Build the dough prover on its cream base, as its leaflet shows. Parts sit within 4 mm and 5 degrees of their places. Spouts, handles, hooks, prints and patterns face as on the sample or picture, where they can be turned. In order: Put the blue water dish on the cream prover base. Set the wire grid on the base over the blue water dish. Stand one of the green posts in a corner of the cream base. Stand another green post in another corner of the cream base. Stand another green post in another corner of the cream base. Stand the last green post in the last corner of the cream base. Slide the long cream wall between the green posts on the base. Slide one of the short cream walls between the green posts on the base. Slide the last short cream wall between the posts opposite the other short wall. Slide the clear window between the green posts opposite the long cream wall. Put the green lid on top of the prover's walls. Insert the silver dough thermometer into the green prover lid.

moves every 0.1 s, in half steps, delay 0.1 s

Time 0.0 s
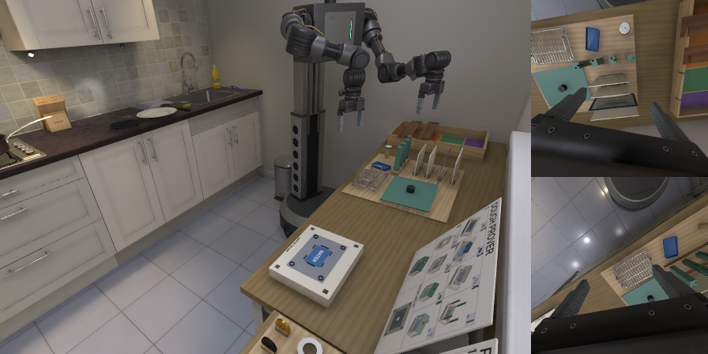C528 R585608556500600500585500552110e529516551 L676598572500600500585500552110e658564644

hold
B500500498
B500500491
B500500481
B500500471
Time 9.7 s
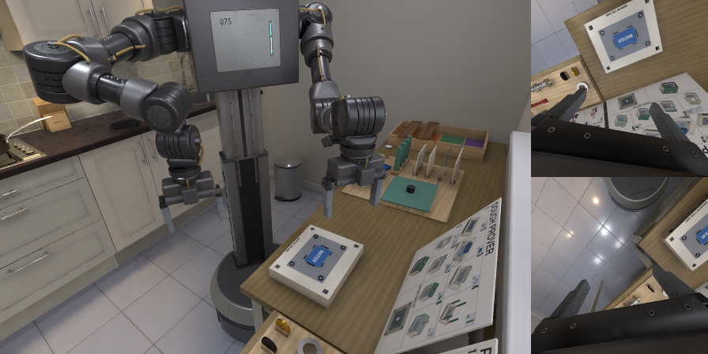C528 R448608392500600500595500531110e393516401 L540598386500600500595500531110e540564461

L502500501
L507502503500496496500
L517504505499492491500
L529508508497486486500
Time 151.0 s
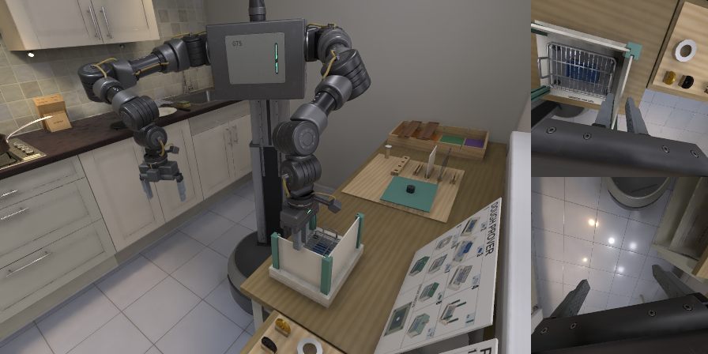C528 R406625452500600500598500482110e362533486 L513626396500600500440500420028e548528438

L552450551502488501500e597452498
L573478568502482501500
L587494581502478501500
L593504588500476500500
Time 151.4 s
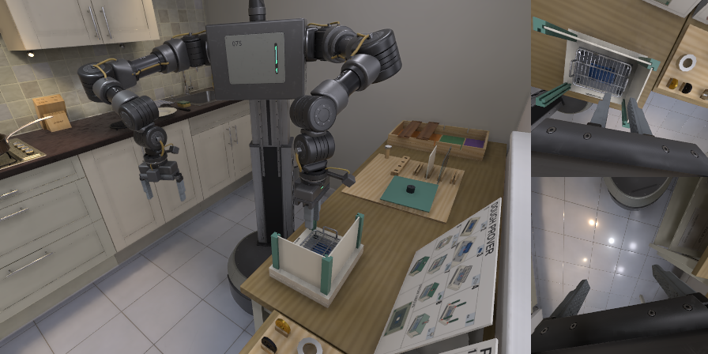C528 R406625452500600500598500482110e362533486 L525620407500600500449500414030e569522439

L595506589500474500500
L590506589502474501500
L591506587502476501500
L591506587502476501500e601496550
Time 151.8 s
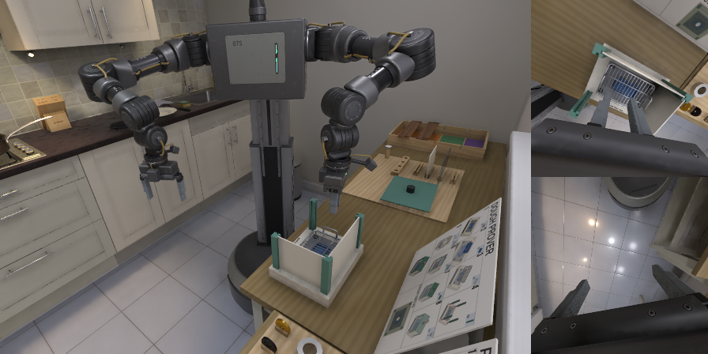C528 R406624452500600500598500482110e362533486 L544621424500600500465500406030e593523446

L593506588501476498500e599500558
L592504590501476498500e597498563
L593502588502476501500
L593506588502476501500
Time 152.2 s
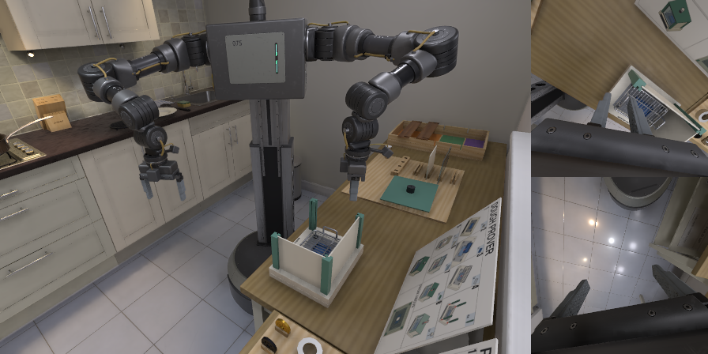C528 R406625452500600500598500482110e362533486 L562622441500600500480500402030e612523458

L592504585500476500500
L591506587501476498500
L592506590500476500500
L591504587500476500500
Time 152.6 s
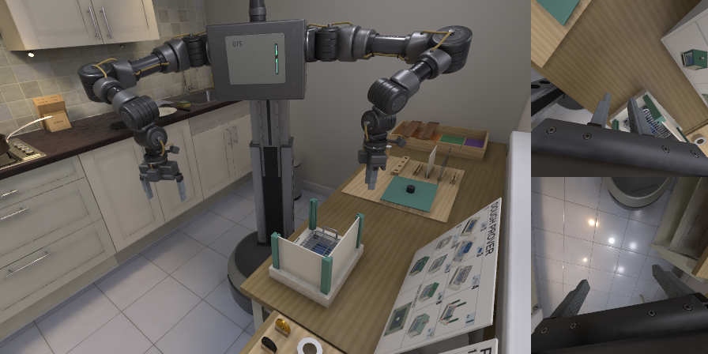C528 R406624452500600500598500482110e362533486 L580623457500600500496500400030e629524476

L591504587500476500500
L593504588503476499500
L593506588503476499500
L591504587500476500500
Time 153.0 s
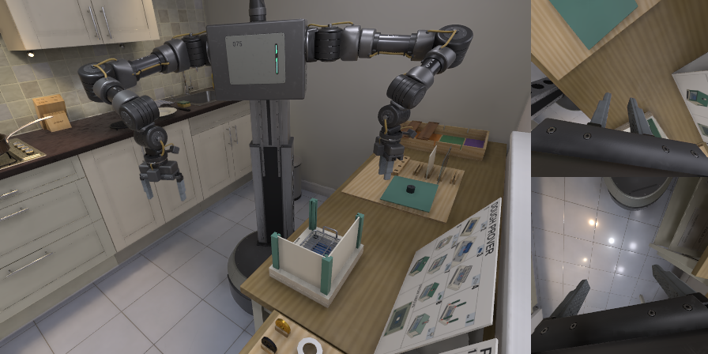C528 R407624452500600500598500482110e362533486 L598623473500600500512500401030e642524501

L593504588500476500500
L593504588500476500500
Re499500502 L593504588500474500500e509488645
L591504587500476500500e498488641
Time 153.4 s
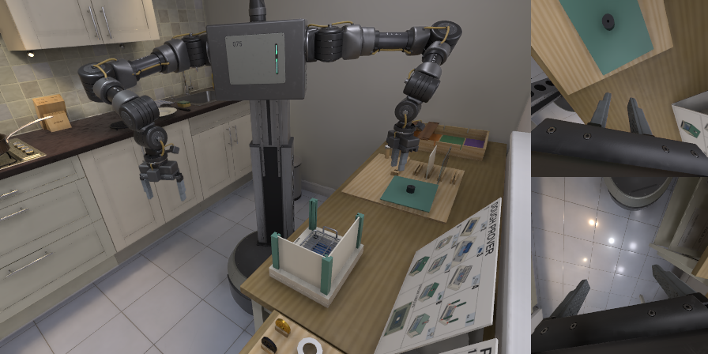C528 R407624452500600500598500482110e362533486 L616624490500600500529500404030e648521530

L590504584500476500500e489492632
L591506587501476498500e484490619
L591504587501474498500
L591504587500476500500
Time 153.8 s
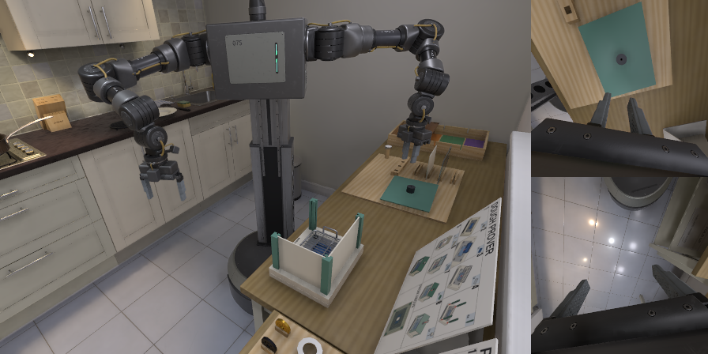C528 R406625452500600500598500482110e362533486 L634625506500600500544500410030e645519554

L594504586500476500500
L593504588498476499500e474490570
L593504588501476498500e477496560
L593504588501474498500
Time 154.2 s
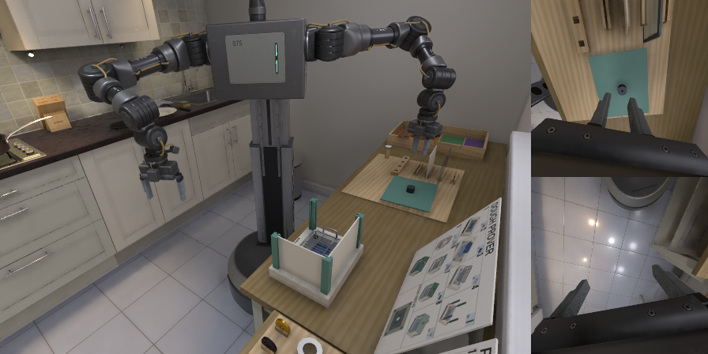C528 R406624452500600500598500482110e362533486 L652626523500600500558500418030e641516568

L592504585500476500500
L593504588500476500500
L592504585500476500500
L588506584501476498500
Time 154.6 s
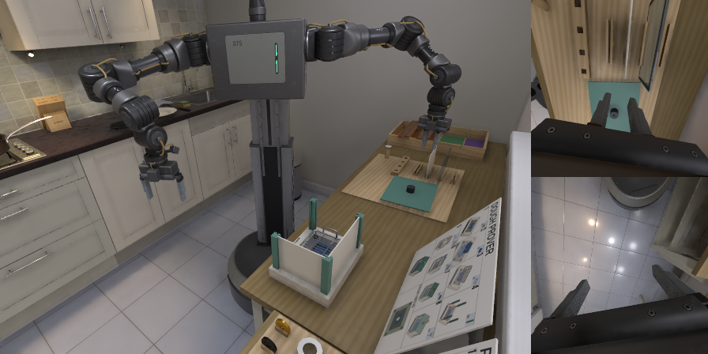C528 R406624452500600500598500482110e362533486 L670627539499600500570501429030e639516573

L581508576501478498500
L562522557501484498500
L543536538501488498500
L521544518
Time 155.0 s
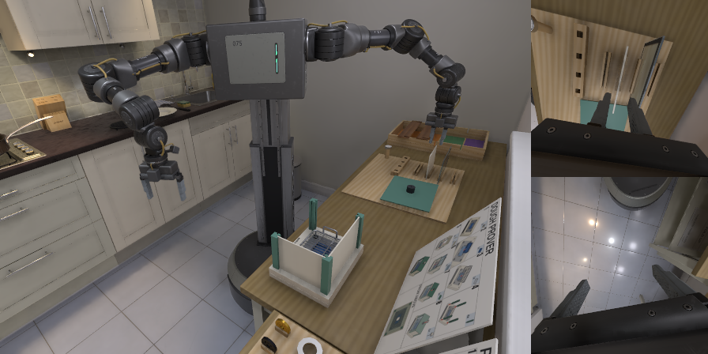C528 R406624452500600500598500482110e362533486 L683631551499600500578500438030e639521571

L508536506
L500522500
hold
hold
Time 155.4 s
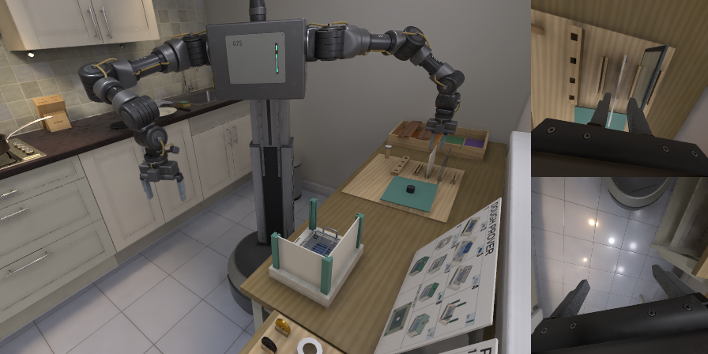C528 R407624452500600500598500482110e362533486 L684636552500600500579500438030e640525569

hold
hold
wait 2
L499508502
L497520501e497524501
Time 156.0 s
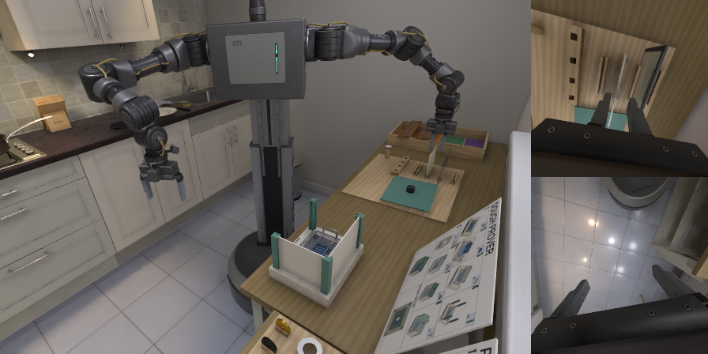C528 R407624452500600500598500482110e362533486 L684636552500600500579500438030e640525569

L500540500e494550499
L500556500e490570498
L500562500e488574493
L499558502e490564487
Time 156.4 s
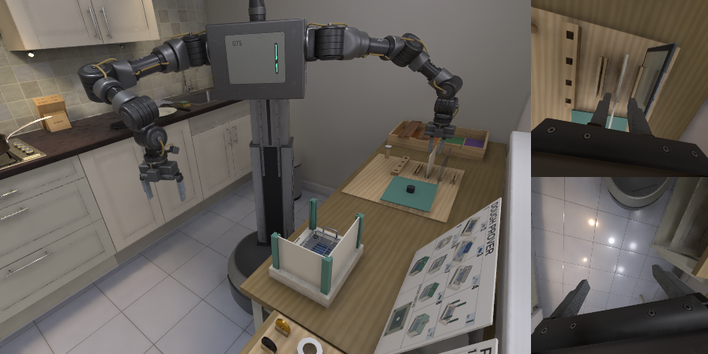C528 R406625452500600500598500482110e362533486 L684644552500600500579500438030e638537568

L500542500e492550488
L498530499500500500500e493536491
L498514499
hold
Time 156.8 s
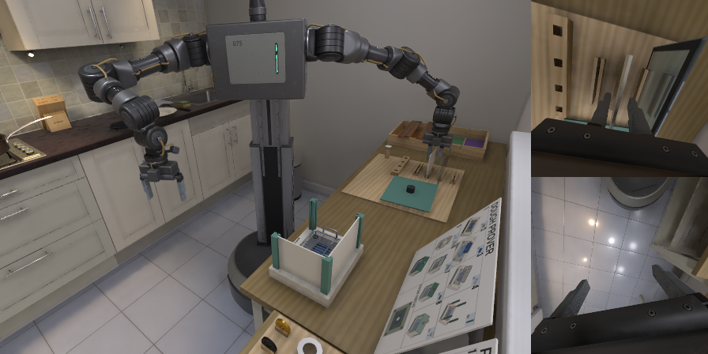C528 R406624452500600500598500482110e362533486 L684652552500600500579500438030e637545566

hold
L500500500500500500470
hold
hold
L500498500
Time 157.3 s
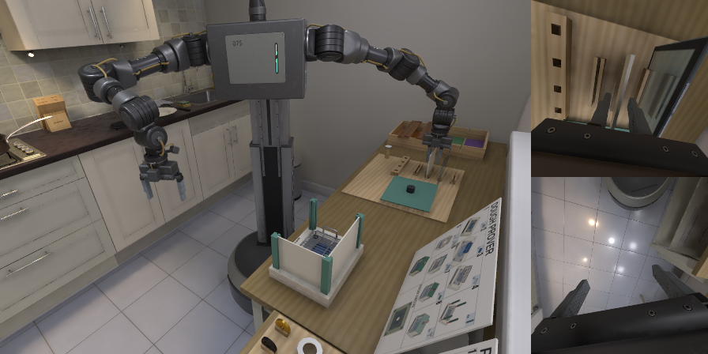C528 R406624452500600500598500482110e362533486 L684652552500600500579500438017e637545566

hold
hold
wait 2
L500488500
L500474500e498488514
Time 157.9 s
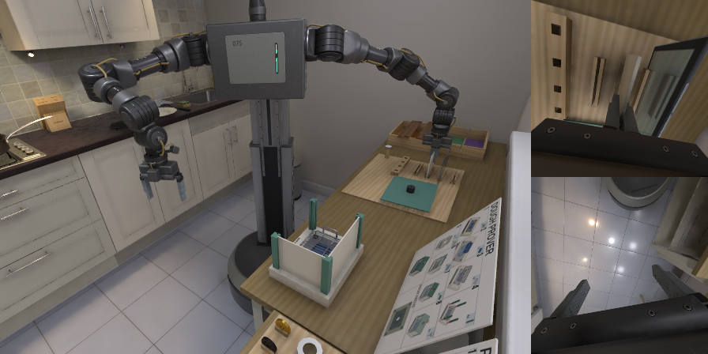C528 R406624452500600500598500482110e362533486 L684652552500600500579500438003e637544567

L495454496500502500500e492476529
L488440488498504499500
L471442472498510499500
L452456453500516500500
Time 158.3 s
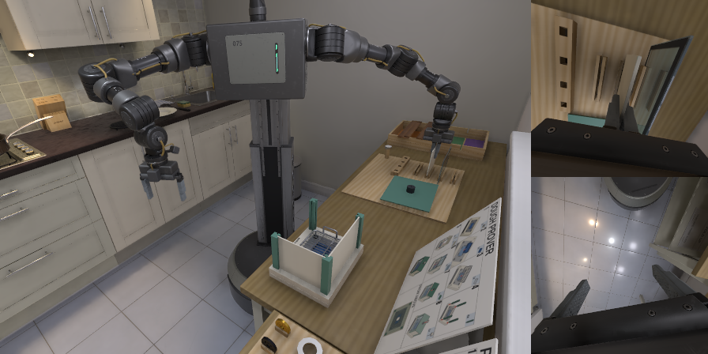C528 R407624452500600500598500482110e362533486 L682643550500600500578499437003e636538573

L435470433499524502500
L425474420499528502500
L419476415499530502500
L416474416500528500500
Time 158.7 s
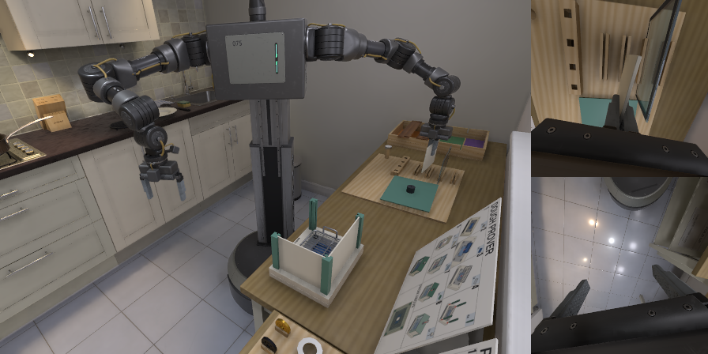C528 R406624452500600500598500482110e362533486 L670637538500600500567500426003e636533576

L414474415500528500500
L417474414500530500500
L418474412499530502500
L419476415499530502500
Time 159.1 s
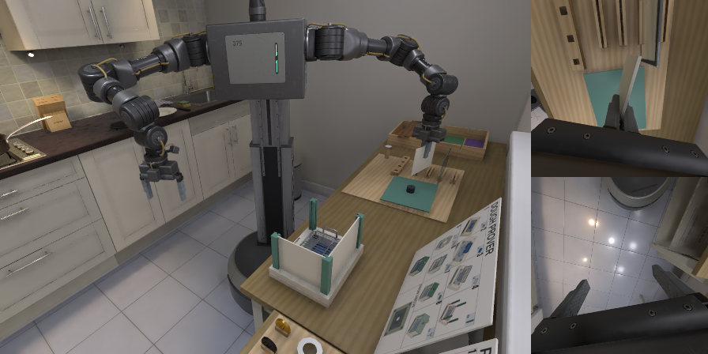C528 R406624452500600500598500482110e362533486 L653632522501600500551499414003e639531570

L417474414499528502500e525496441
L416474416500528500500e526498429
L418474412500530500500
L417474414500530500500
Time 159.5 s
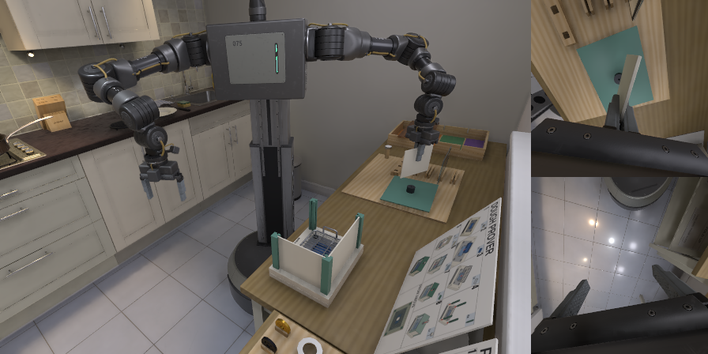C528 R407624452500600500598500482110e362533486 L637627506501600499534499406003e644530557

L417474414501530503500e527472381
L419474415501528503500e522464372
L416476416499530502500e510472365
L415476418500530500500e502484368
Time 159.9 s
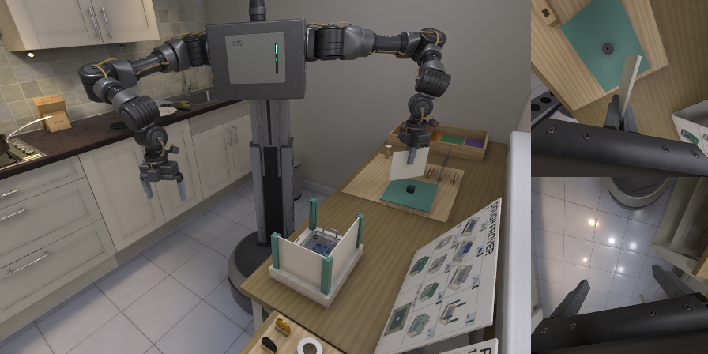C528 R407625452500600500598500482110e362533486 L621622489500600500514500401003e647524533

L414474417500530500500
L413472419500528500500
L409472422500528500500
L407474427500528500500
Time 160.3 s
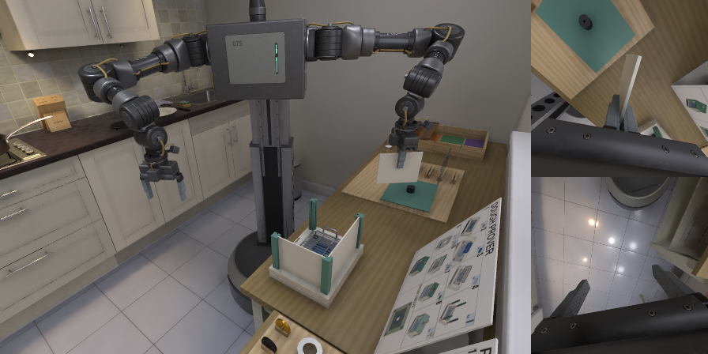C528 R407624452500600500598500482110e362533486 L604618474500600500495500400003e644522507

L404474430500530500500
Re500500500 L402474434500530500500e444476372
L401474438499530502500e435472378
L400474440499530502500
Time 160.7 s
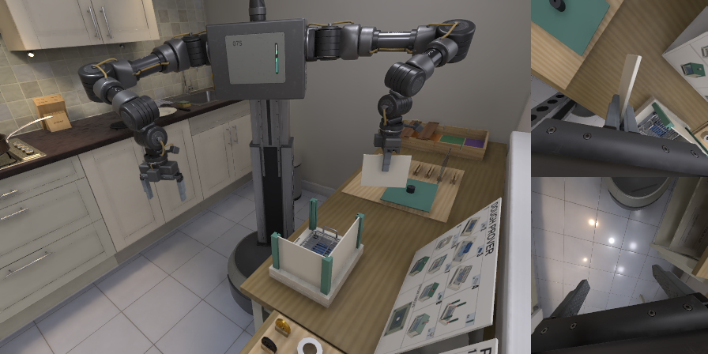C528 R407624452500600500598500482110e362533486 L586613461500600500475500403003e633517481

L397474441500528500500e417470388
L397474441500528500500e408468395
L397474441500528500500
L399474441500530500500
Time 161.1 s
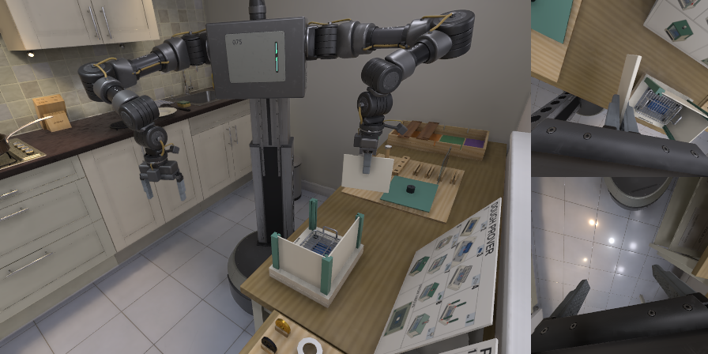C528 R407625452500600500598500482110e362534486 L566608449500600500457500410003e616512461

L407476447500526500500
L419486455499524502500
L440506468499516502500
L462526477499512502500
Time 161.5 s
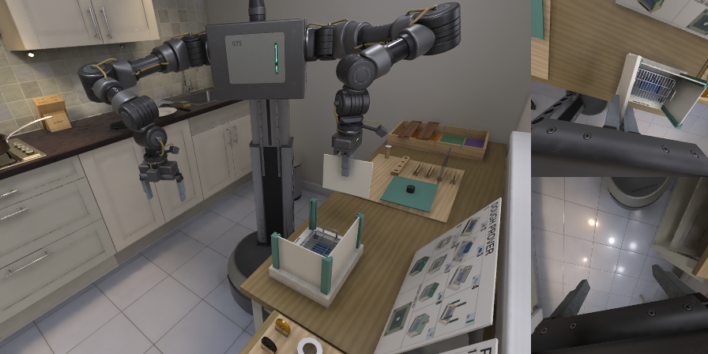C528 R406625452500600500598500482110e362533486 L548604440500600500442500419003e601510451

L482536490
L495532496
L500520500
hold
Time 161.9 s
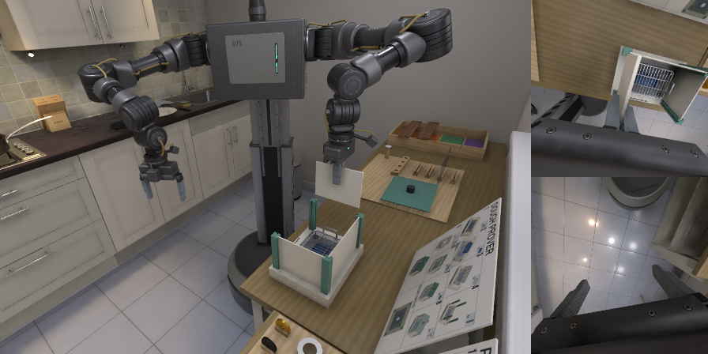C528 R406625452500600500598500482110e362533486 L545611438500600500439500421003e598514449

hold
hold
hold
hold
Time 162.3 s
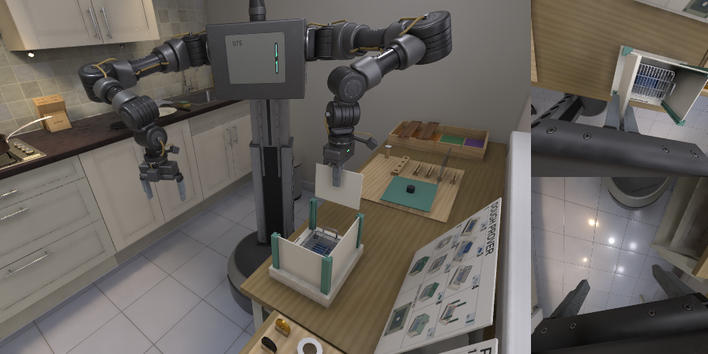C528 R406625452500600500598500482110e362533486 L545611438500600500439500421003e598514449

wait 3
L498506499501500498500
L498514499
L498520499
L500520500e493508497
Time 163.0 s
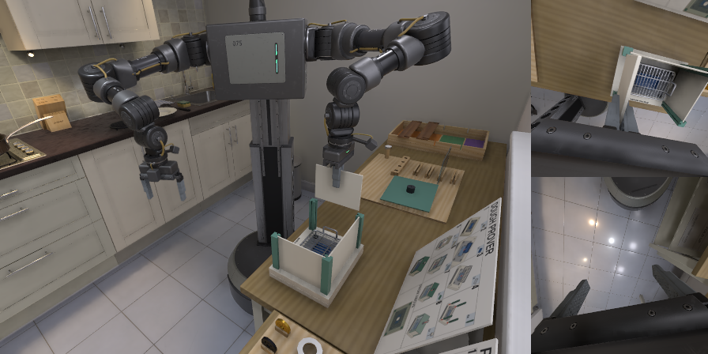C528 R406624452500600500598500482110e362533486 L545613438500600500439501421003e597516448

L500518500
L500516500
hold
L501504503
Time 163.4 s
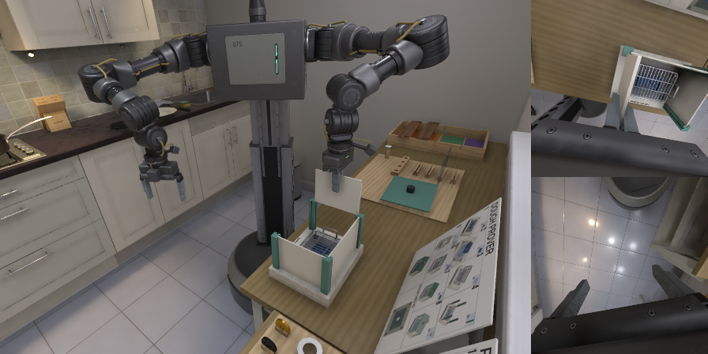C528 R406624452500600500598500482110e362534486 L545616438500600500439500420003e596517447

hold
hold
hold
L500508500
